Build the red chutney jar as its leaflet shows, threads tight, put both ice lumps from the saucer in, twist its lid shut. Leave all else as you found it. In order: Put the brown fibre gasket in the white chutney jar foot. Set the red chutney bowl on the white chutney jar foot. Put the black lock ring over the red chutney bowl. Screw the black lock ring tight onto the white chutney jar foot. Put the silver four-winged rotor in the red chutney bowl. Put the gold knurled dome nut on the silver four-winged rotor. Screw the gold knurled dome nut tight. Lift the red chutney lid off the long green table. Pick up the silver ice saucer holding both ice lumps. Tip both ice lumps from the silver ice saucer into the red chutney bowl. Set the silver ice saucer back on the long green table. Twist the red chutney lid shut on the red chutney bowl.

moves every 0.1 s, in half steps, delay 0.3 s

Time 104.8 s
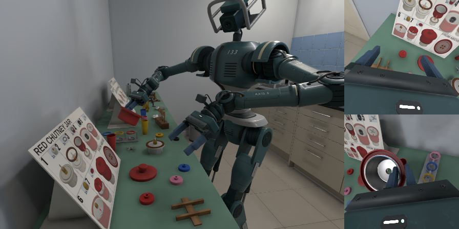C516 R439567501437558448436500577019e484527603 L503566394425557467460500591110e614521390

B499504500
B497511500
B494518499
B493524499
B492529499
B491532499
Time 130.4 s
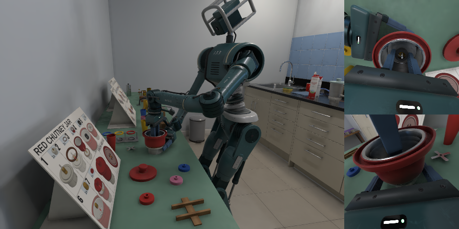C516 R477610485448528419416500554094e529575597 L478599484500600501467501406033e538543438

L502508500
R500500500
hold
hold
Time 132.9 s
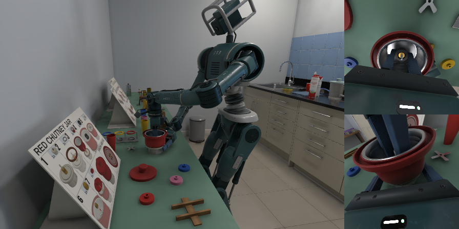C516 R477610485448528419416500554094e529575597 L478600484500600500496500600033e534534435

L502502500500532500500
L502504500500532500500
L502502500500530500500
L502502500500524500500
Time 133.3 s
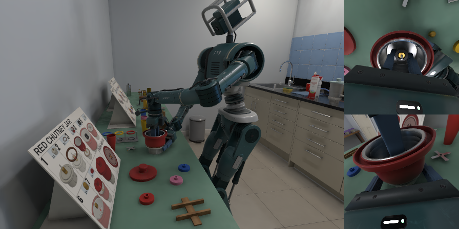C516 R477610485448528419416500554094e529575597 L478601484500600500530500595033e534532435

L502502500500514500500
hold
hold
L502502500500482498511
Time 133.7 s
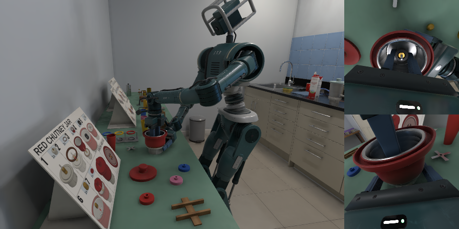C516 R477610485448528419416500554094e529575597 L478601484500600501548500588033e533532435

L502500500500462498500
L500500500500432500500
L498498500500406500500
L500500500500394500500
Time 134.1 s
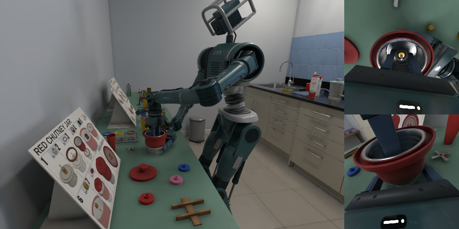C516 R477610485448528419416500554094e529575597 L479601484500600501541499591039e533532435

L500498500500392500500
L500500500500390498500e504510503
L498500500500392500500
L500500500500392500500
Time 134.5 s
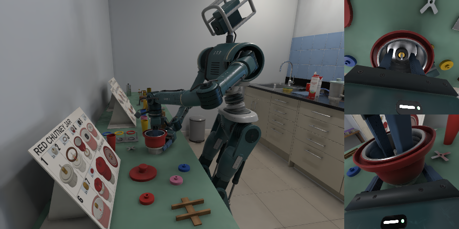C516 R477610485448528419416500554094e529575597 L479601484500600501474499596044e534535435

L502500500500392498500
L500500502500392498500
L498500502500392500500
L500500500500392500500
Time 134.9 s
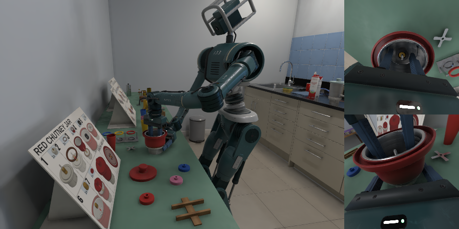C516 R477610485448528419416500554094e529575597 L479600484500600501412499548044e536537436

L500500498500392500500e503512505
L500500500500394498500
L498500500500392498500
L500502500500392498500
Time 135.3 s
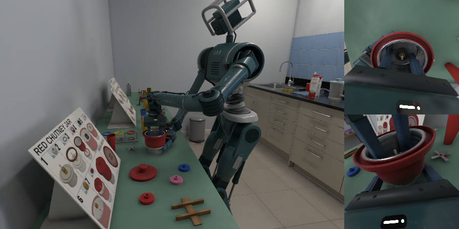C516 R477610485448528419416500554094e529575597 L479601484500600501405500469044e537542437

L500500500500392500500
L500500500500392500500
L500500500500394500500
L500500500500392500500e507516509
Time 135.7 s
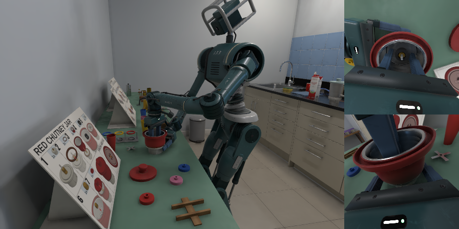C516 R477610485448528419416500554094e529575597 L478601484500600501465501406044e539546439

L500500500500392500500
L500500500500392498500
L500500500500392498500
L500500500500392500500
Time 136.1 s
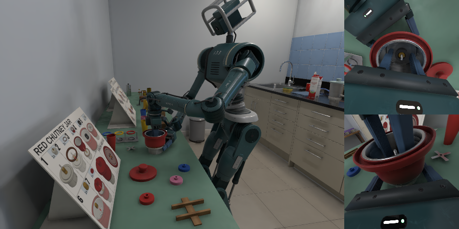C516 R477610485448528419416500554094e529575597 L478600484500600500534501406044e540550441

L500500500500392500500e509522516
L500500500500392500500
L500500500500392500500
L500500500500394500500
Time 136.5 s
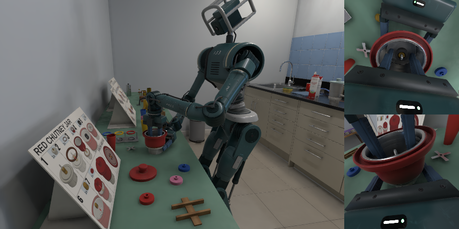C516 R477610485448528419416500554094e529575597 L479601484500600501591500460044e542555445

L500500500500400500500e506522521
L500500500500436500500
hold
hold
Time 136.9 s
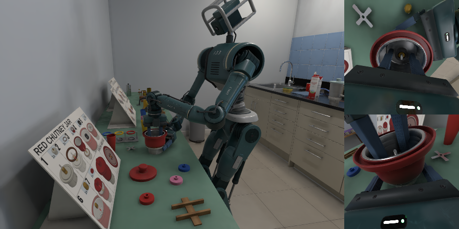C516 R477610485448528419416500554094e529575597 L479600484500600501593499537044e544560450

hold
L500500500500518500476
L500500500500538500500
L500500500500566500500
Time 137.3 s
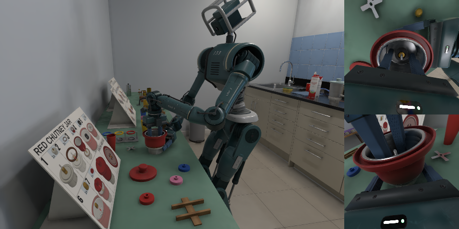C516 R477610485448528419416500554094e529575597 L479600484500600501584500554044e544562451

L500500500500590500500
L500500500500602500500
L500500500500604502500
L500500502500604502500e490472478
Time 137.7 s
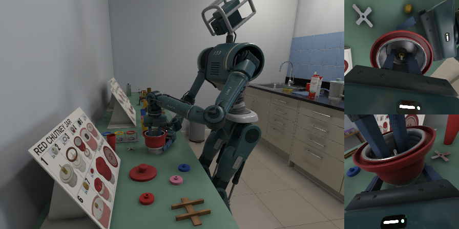C516 R477610485448528419416500554094e529575597 L479600484500600501598500520033e544560449

L500502502500604502500
L500502500500604500500
L500502500500606500500
L500502500500604500500
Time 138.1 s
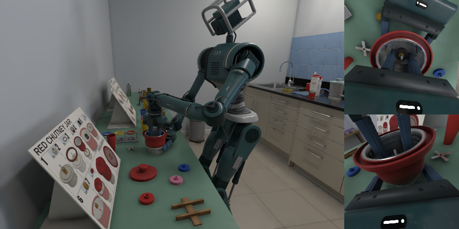C516 R477610485448528419416500554094e529575597 L478600484500600500584500446033e542555444

L500502500500604500500
L502502500500604502500
L502502500500604502500
L502502500500604500500
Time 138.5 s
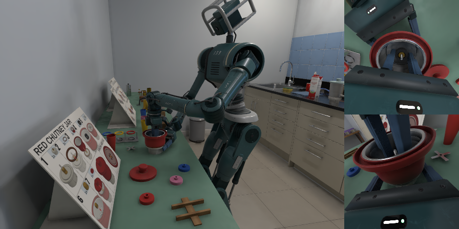C516 R477610485448528419416500554094e529575597 L478600484500600500512500401033e539549441

L500502502500604500500
L500502502500604500500e489476492
L500502502500604500500
L502502500500604500500
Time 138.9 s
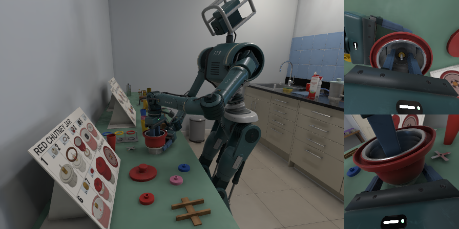C516 R477610485448528419416500554094e529575597 L478600484500600501448501415033e539546439

L502502500500606502500
L502502500500604502500
L502502502500604502500
L500502502500604500500
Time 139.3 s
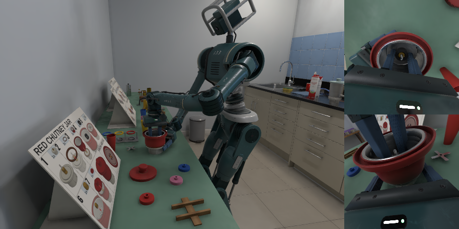C516 R477610485448528419416500554094e530575597 L478600484500600501401500486033e537540437

L500502502500606500500
L502502500500606502500
L502502500500604502500
L502502500500604500500
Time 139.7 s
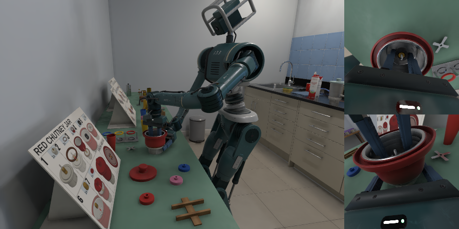C516 R477610485448528419416500554094e530575597 L478600484501600500414500551033e535538436

L502502500500604500500
L502502500502604500500e495482495
L502502500500598500500
L502502500500562500500
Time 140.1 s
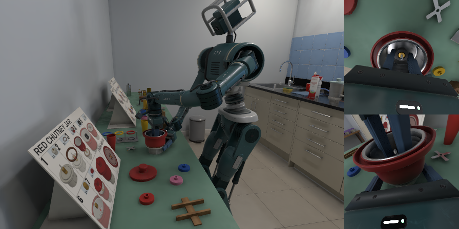C516 R477610485448528419416500554094e529575597 L478601484500600500484500599033e534535435

hold
hold
hold
L500500500500500500500
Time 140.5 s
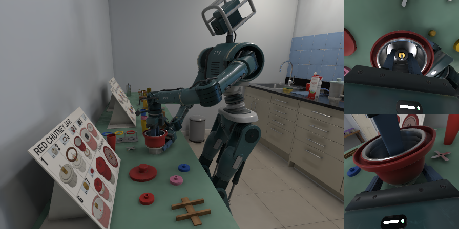C516 R477610485448528419416500554094e529575597 L478601484500600500530500595033e533532435

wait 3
L500502500500482498511
L502502500500462498500
L502502500500434500500
L500500500500410500500
L498500500500398500500
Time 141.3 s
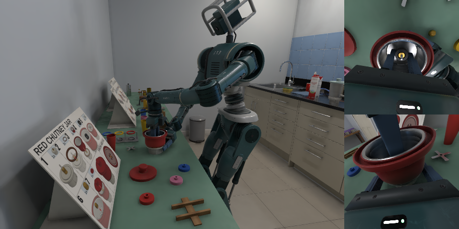C516 R477610485448528419416500554094e529575597 L478601484500600500522499598040e534533435

L498500500500396500500
L500500500500396500500
L500500500500396500500e504510503
L500500500500396500500
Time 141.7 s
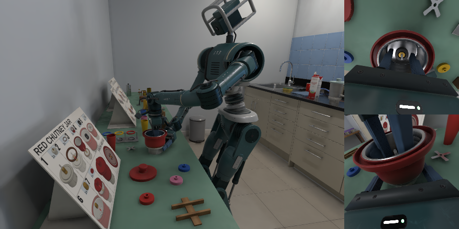C516 R477610485448528419416500554094e529575597 L479601484500600501466500594044e535535435

L500500500500396500500
L500500500500396498500
L500498500500396498500
L500500500500396500500
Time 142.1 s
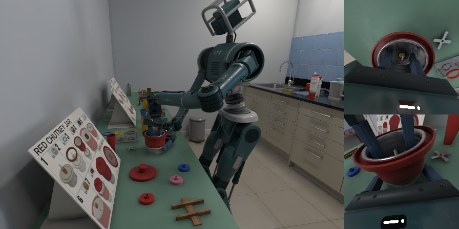C516 R477610485448528419416500554094e529575597 L478601484500600501410500543044e536538436

L500500500500396500500e505514505
L500500500500396500500
L500500500500396500500
L500500500500396498500
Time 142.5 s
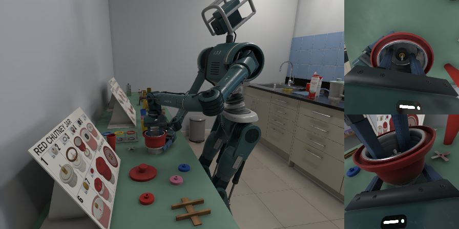C516 R477610485448528419416500554094e529575597 L479601484500600501409500459044e538543437

L498500502500396498500
L500500500500396500500e505514507
L500500500500396500500
L500500498500396500500
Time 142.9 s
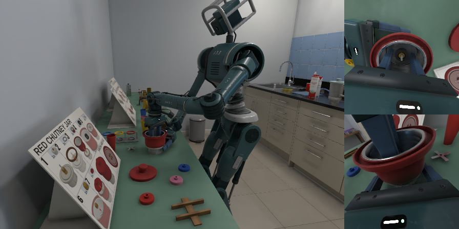C516 R477610485448528419416500554094e529575597 L479601484500600501464501407044e539547440

L500500500500396500500
L500500500500396500500
L500500500500396500500
L500500500500396500500e508520514
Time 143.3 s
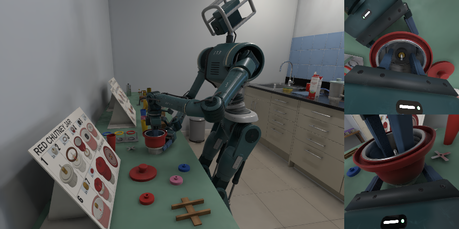C516 R477610485448528419416500554094e529575597 L479601484500600500540500408044e540551442

L500500500500396500500
L500500500500398500500
L498500502500398500500
L498500500500396500500
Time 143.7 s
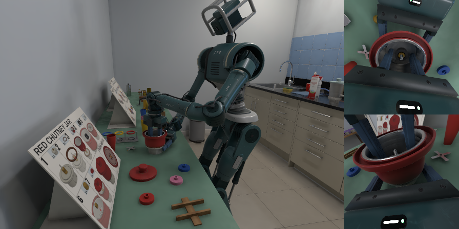C516 R477610485448528419416500554094e529575597 L479601484500600500593500463044e542556445

L500500500500402500500e509520520
L500500500500440500500
L500500500500478500500
hold
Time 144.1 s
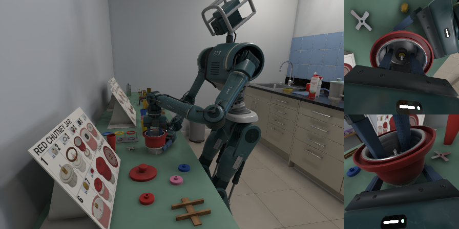C516 R477610485448528419416500554094e529575597 L478601484500600500596500529044e544560449

hold
L500500500500518500475
L500500500500538500500
L500500500500566502500
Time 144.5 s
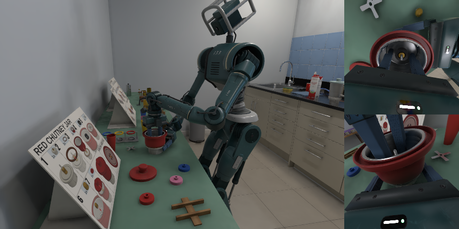C516 R477610485448528419416500554094e529575597 L479601484500600500584499554044e544561451

L500500500500590502500
L500500500500602500500
L500500500500604500500
L500500500500604500500
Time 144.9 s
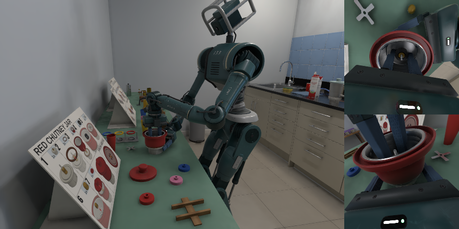C516 R477610485448528419416500554094e529575597 L479601484500600500596500528033e544560449

L500500500500606502500e490472478
L500500500500606502500
L500500500500604502500
L500500500500604500500
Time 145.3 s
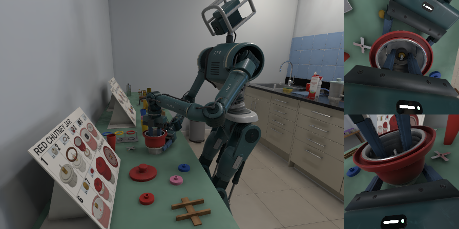C516 R477610485448528419416500554094e529575597 L478601484500600501589500454033e542555445

L500500500500604500500
L500500500500604502500
L500500500500604502500
L502500500500604500500
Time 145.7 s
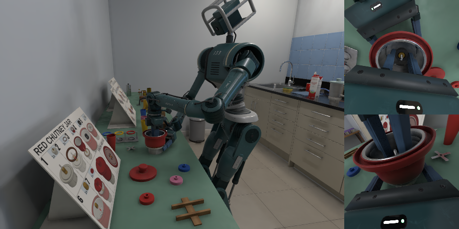C516 R477610485448528419416500554094e529575597 L478601484500600500531500405033e540550441

L502502500500604500500
L502502500500604500500
L502502500500604500500e492476490
L500502500500606500500
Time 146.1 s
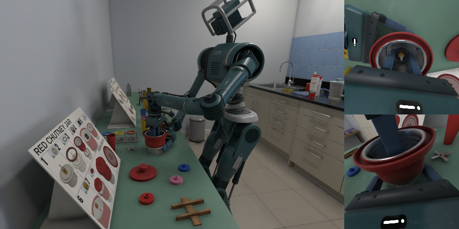C516 R477610485448528419416500554094e529575597 L478601484500600500447500415033e538545438

L502502500500604500500
L502502500500604502500
L502502500500604502500
L502502500500604500500
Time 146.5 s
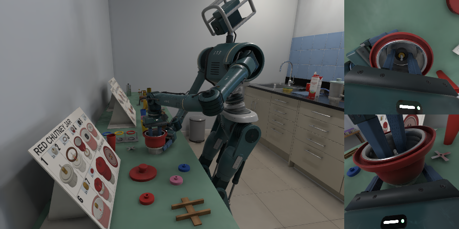C516 R477610485448528419416500554094e529575597 L478601484500600500405501467033e537541437

L502502500500604500500
L502502500500604500500
L502502500500606500500
L502502500502606500500
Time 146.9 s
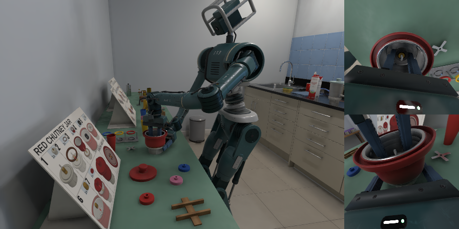C516 R477610485448528419416500554094e529575597 L478601484500600500414500551033e535537436

L502502500502604500500
L502502500502604500500
L502502500502596500500e494484497
L502502500502562500500
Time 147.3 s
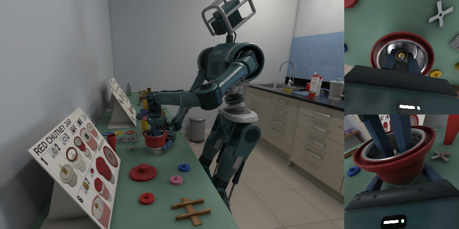C516 R477610485448528419416500554094e529575597 L478601484500600500465500594033e534535436

hold
L502502500500504500500
hold
hold
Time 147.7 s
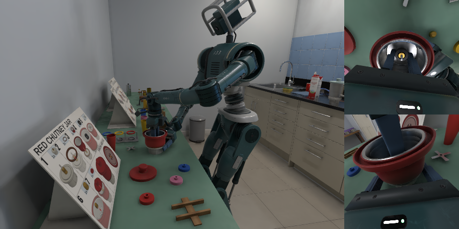C516 R477610485448528419416500554094e529575597 L478601484500600500529500596033e533532435

L500500500500500500500
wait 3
L502500500500482500511
L502502500502460500500
L500502500502432500500
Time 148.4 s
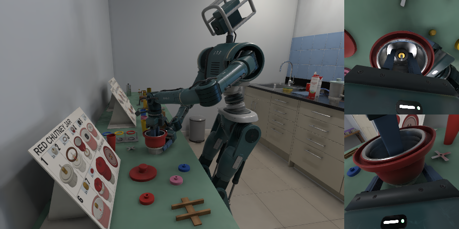C516 R477610485448528419416500554094e529575597 L478601484500600500531500595033e533532435

L500500500500410498500
L500500500500400498500
L500500500500396500500
L498500500498396500500
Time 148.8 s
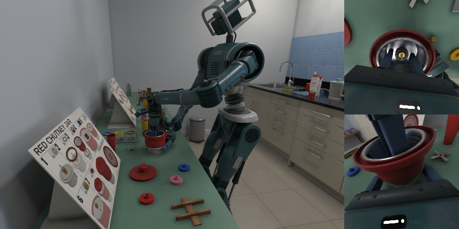C516 R477610485448528419416500554094e529575597 L479601484500600501503499600044e534534435

L498500502500396500500e501508504
L500500500500394500500
L500498500500396500500
L500500500500396498500
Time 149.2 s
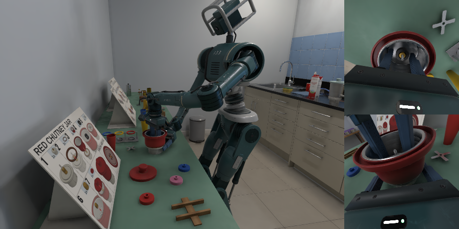C516 R477610485448528419416500554094e529575597 L478601484500600500433500575044e535537436

L500500502500396498500
L500500500500396500500
L500500500500396500500
L500500500500396500500
